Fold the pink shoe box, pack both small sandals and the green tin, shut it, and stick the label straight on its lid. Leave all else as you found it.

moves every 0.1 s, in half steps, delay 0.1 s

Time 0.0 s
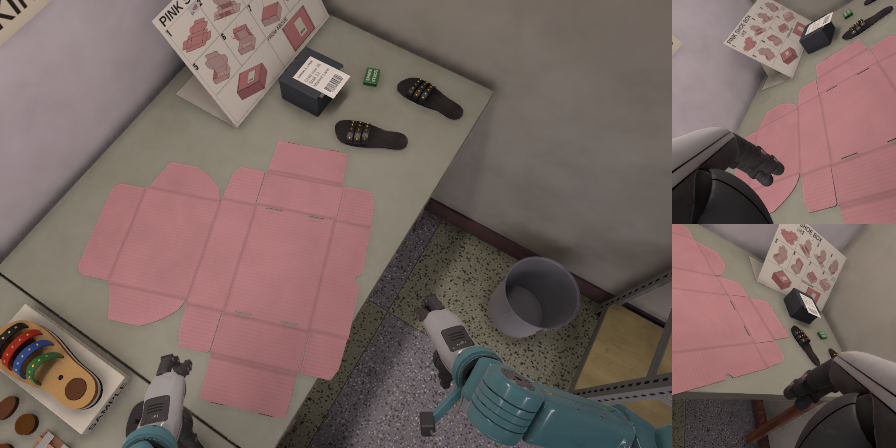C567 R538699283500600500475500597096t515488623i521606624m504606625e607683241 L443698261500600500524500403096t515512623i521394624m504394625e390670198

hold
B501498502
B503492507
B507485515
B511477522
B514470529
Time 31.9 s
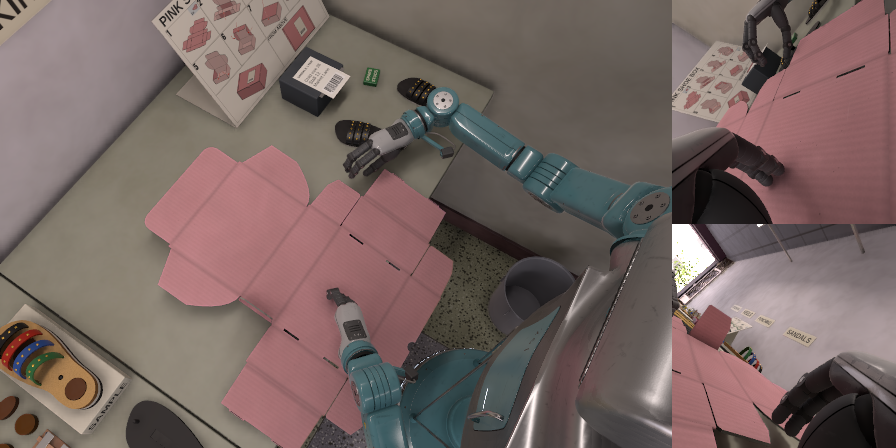C567 R512739384441574467436433464039t515520624i521574625m504574625e606716364 L501750302473595517518523404096t513514622i521395624m504393625e532731204

Lt505495502
L493532498t505494502m501498501
Lt506494502
hold
Lt506493503
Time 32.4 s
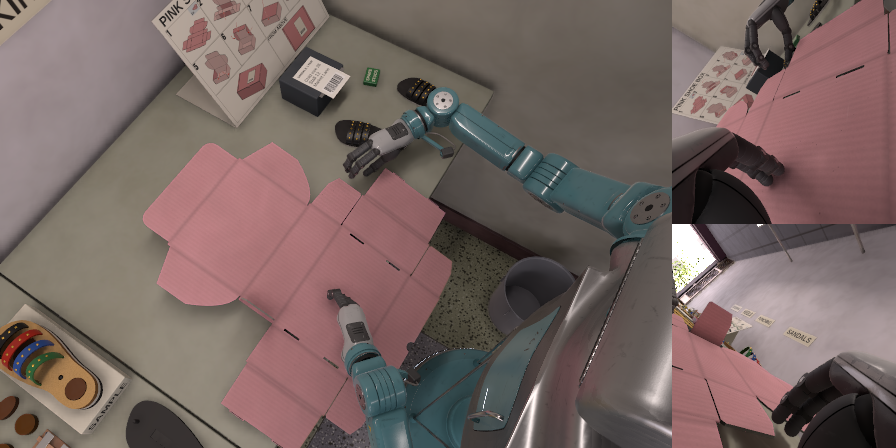C567 R512739384441574467435433464039t515520624i521574625m504574625e606716364 L501750302470594518518524405096t514514622i521395624m504393626e533731203

R496502501
Lt506493503
Lt507493503
hold
hold
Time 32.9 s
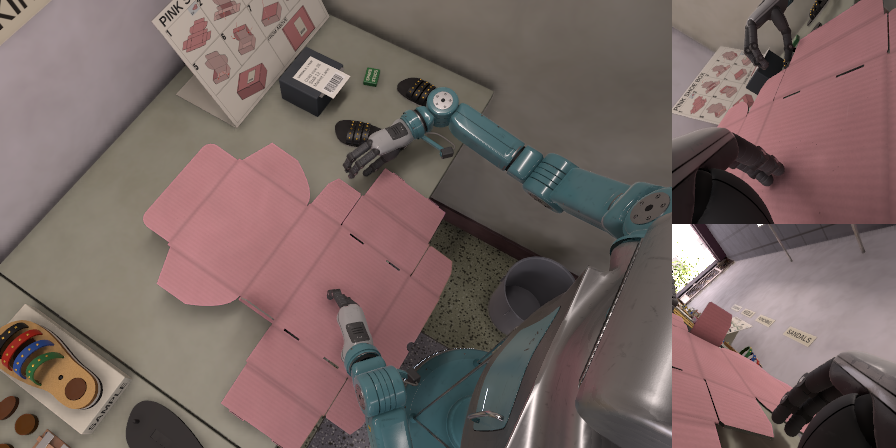C567 R512739384441574467435433464039t515520624i521574625m504574625e606716364 L501750302470594518518524405096t514513623i521395624m504393626e533731203

R477520486 Lt507492503
R458532468 Lt507492503
R447526459 Lt508492503
R447510459 Lm500499500
R445502461 Lt508492503
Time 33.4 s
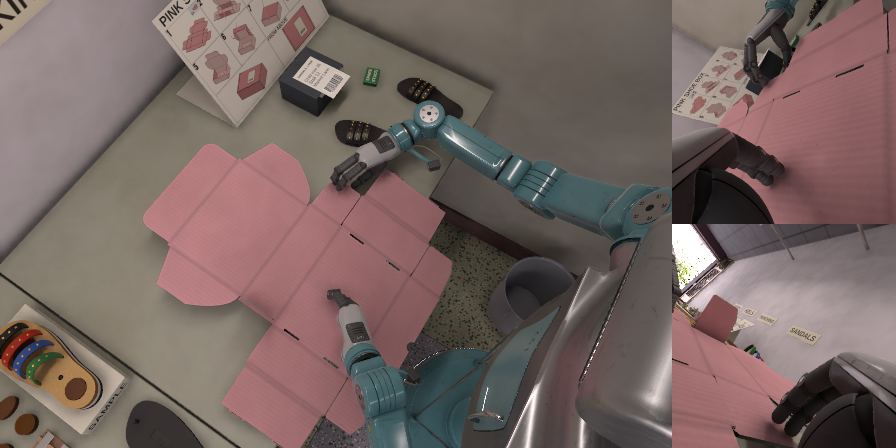C567 R502743376441574467435433464039t515520624i521574625m504574625e599718360 L501750302470594518517524404096t514513623i521395624m504393626e533731203

R449502462 L494532500503502497500
R464500476 L493534501499502490500t508491503
R480498483 L492538500495502483500m501499500
R488498492t503505500 L492540500492500480500m501500500
R490498495t503505501 L493542501491500478500
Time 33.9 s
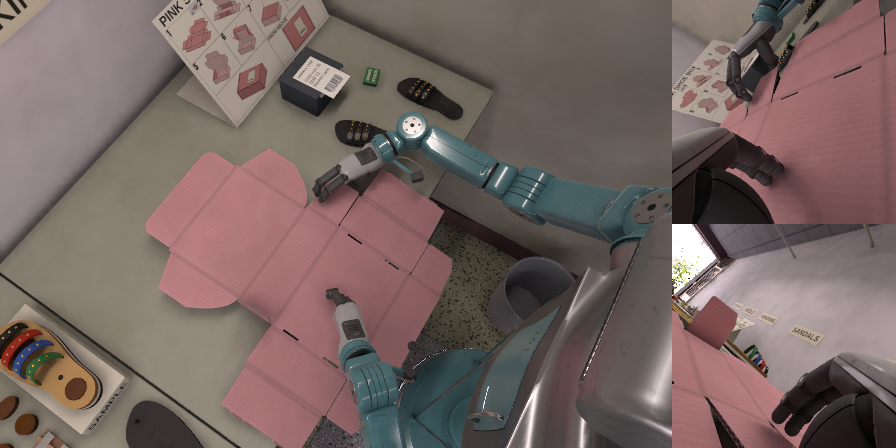C567 R495742371441574468435433464042t514517624i521574625m504574625e595718358 L501750302479597513519517403096t514513623i521395624m504392625e529730206

R492498494 L493544501491502478500t509491503m501501500
R492498494t502504500 L493544498491502478500
R492498497 L494546497490500477500t509490503
R492494497 L496548498491500478500m501501501
R484480482t501500500 L499546496495500486500t508489503
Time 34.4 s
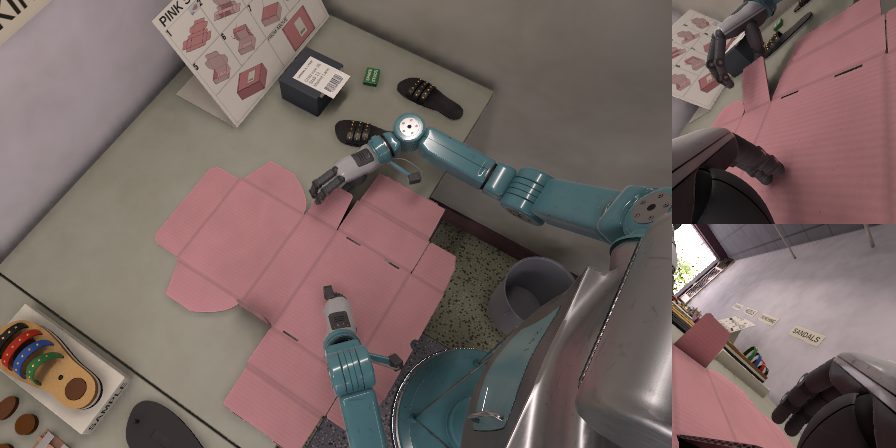C567 R494741369441574467435433464038t516522624i521574625m504574625e594718358 L500751302495600503521504402096t516514622i521395624m505393624e524729212

R475468466 Lm500501502
R467470455 Lt506488503
R463482450t500501500 Lm499501503
R463496447t500501500 Lt506487503
R463510447 Lt505486504m499501503
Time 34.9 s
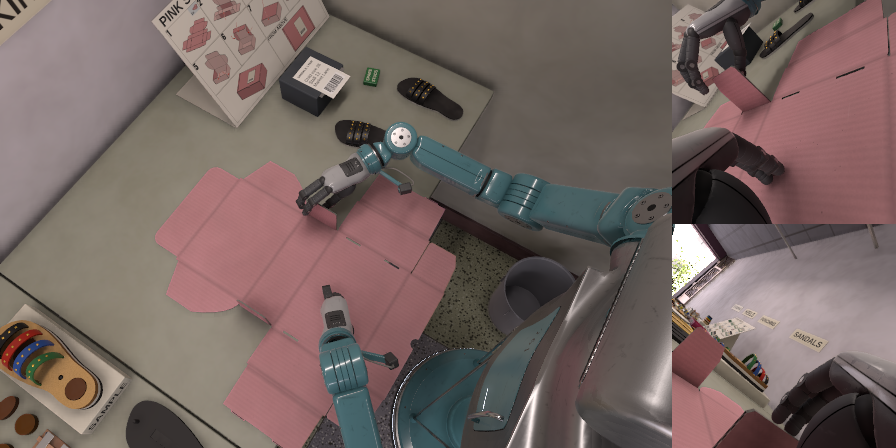C567 R486735357441574468435433464039t516520625i521574625m504574625e591719354 L500751303498600503521503402096t517514622i521394624m505393624e522728213

R464526452t500501500
R467540457 Lt505486504m499502503
R472552463 Lt505486504
R480556472 Lt505485504m499502502
R488538487
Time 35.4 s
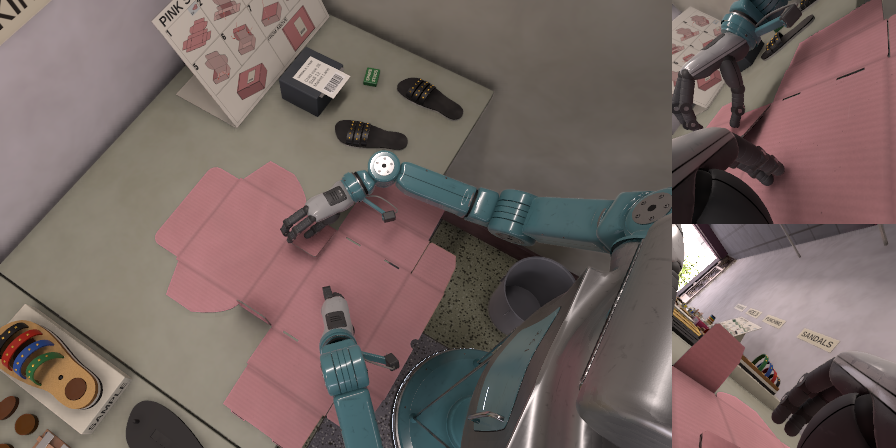C567 R479744346441574467436432464036t515523624i521574625m504574625e586721347 L500751302498600504521504402096t516514623i521394624m505393625e523728212

R494520497t500498500
Rt500494500 Lt505485504m499502502
Rt500492501
R500510497t500491501 Lt505484504
R528494480t500490502e547514514
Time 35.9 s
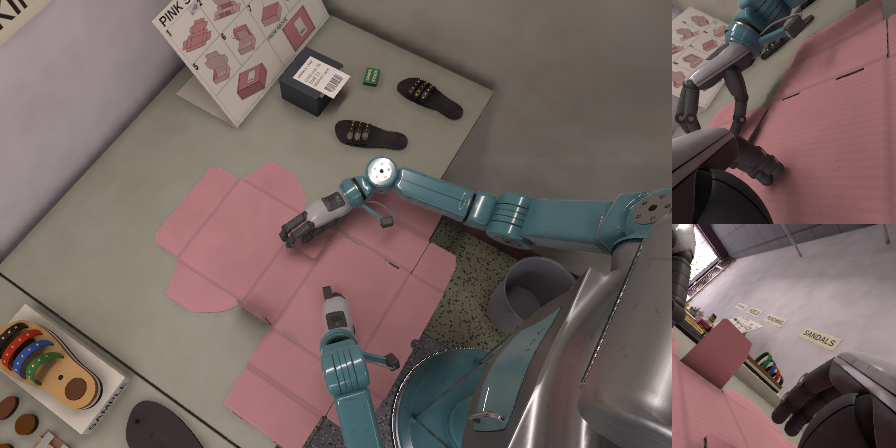C567 R479745346441574468436433464033t515526623i521574625m504574625e586721346 L500751302498600504521504402096t516513623i521394624m504393625e522728213

R563478462t501489502e588524517 Lt504484504
R587474453500498500500t501490501e606528509
R593478456503494503500t501495501 L502540496
R595486471508484506500t501500500 L500510497496502496500t504483504
R594490485515474508500t500504500 L497478503496506498500m499503501
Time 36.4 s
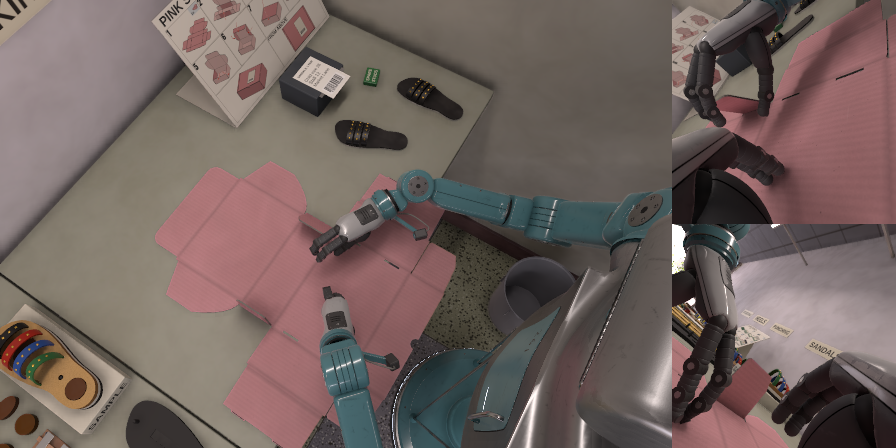C567 R497740336441574468437433461045t515514625i521574625m504574625e606726348 L500751302498600503521504402096t516512623i521394624m504392626e522729213

R595492492521470511500t500505499 L489472515498516504500m499505501
R597490488522470512500 L483482523501528510500t499501500m500501499
R596496475524472511500t500502500 L479498524502534511500t497512498m501499499e472484517
R592502462525474513500 L478502526502534511500t496513497
R587510448528478513500 L479502527501532513500t497509497
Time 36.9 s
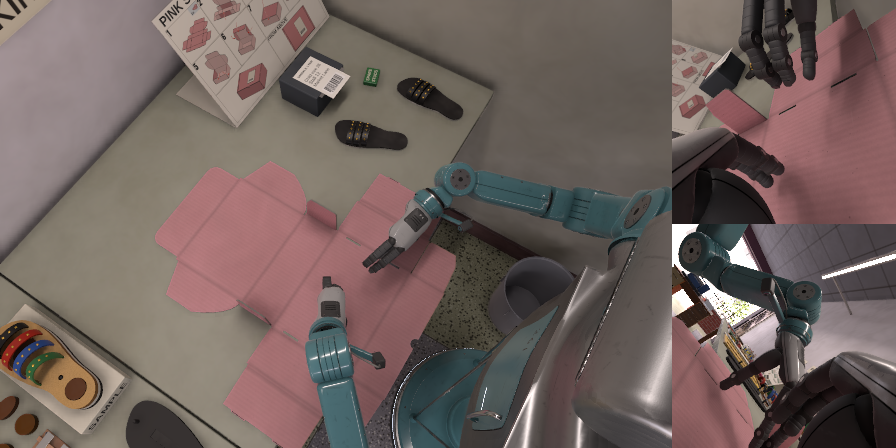C567 R522738331442575468456438435040t515519624i521574625m504574625e626724352 L496747307493600503499503400096t517506625i521394624m504395626e516725216

R584516435528482513500 L480502526501532513500
R580520427529484514500 L480502526502534511500
R577520424529486514500 L480504523502534511500t500501500
R576522423529486514500 L482510522502530511500
R573526423528486513500 L485518519501524510500
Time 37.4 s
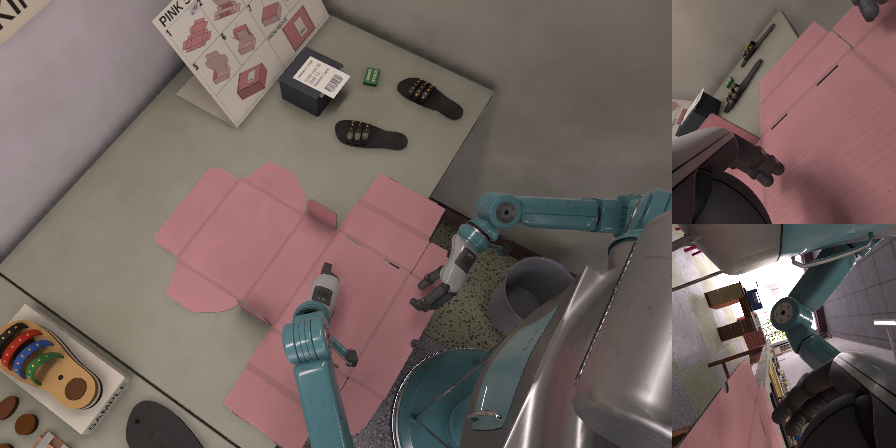C567 R544742313436574479474454415040t515519625i521574625m504574625e647720347 L491748314483598508469503405096t515512623i521394624m504394626e508720222

R559544428522488510500 L491526511500514506500
R537564437518492508500 L497532503
R512586448510496505500e505514455 L500536500
R496590463e485524460 L500542497m500499500
R490560483e484518477 L499544496m500498500
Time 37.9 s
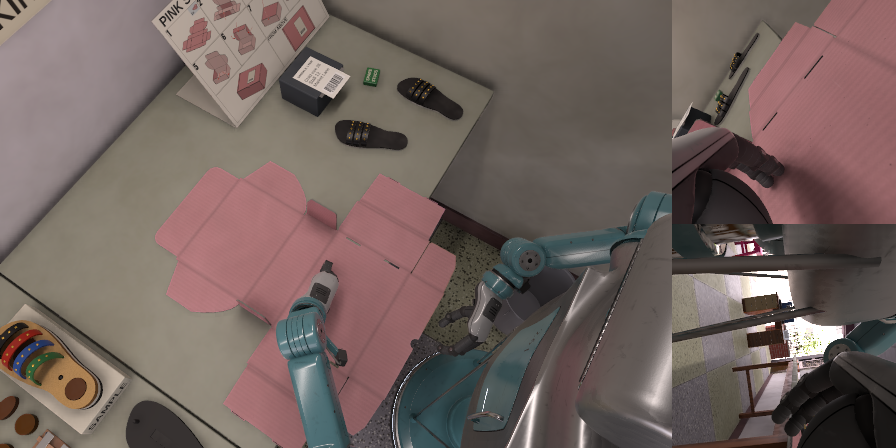C567 R554758296431572487484467407040t515519625i521574625m504574625e658718337 L489751316480597512461503408096t514515622i521395625m504396625e507719224

R493524495e492508494 Li501498499m500496500
Re497502500 Lt502495502m501495500
Lt503495502i501497499
R493502507 Lt503494502m501494500
R472516517500498500500 Lt504493502m501494500
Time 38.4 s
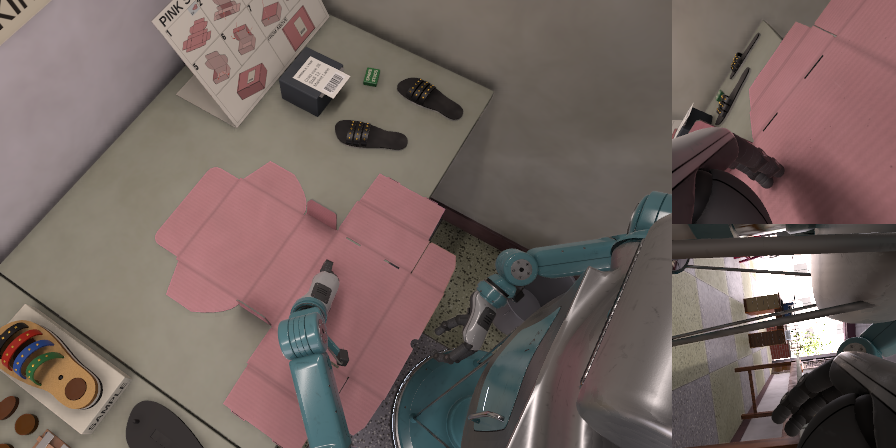C567 R553763295432572486484467407040t515519625i521574625m504574625e655720334 L489751316479597512461503408096t513515622i520395625m504395625e507719223

R450526529 Lt504493503i502497499m501495500
R449514530499498499500 L496544496t504492503i502497499m501495500
R462488521 Lt505492503i502497499
R484458509 Lt504491503m501495500
R499436501e508494506 Lt504491503
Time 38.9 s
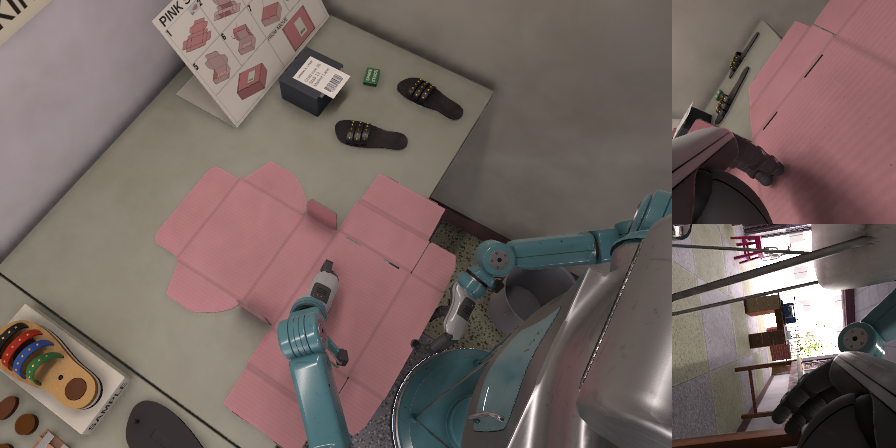C567 R544762300432572485485467407040t515519625i521574625m504574625e647724337 L489751316479597512461503408096t514515622i521395624m504392625e507719224

R497426503 Lt505490503
R488426508 Lm501499500
R474428516 Lt505490503
R464432522 Lt505489504i501497499m501500501
R453440529t499501500 L499544496m501501501
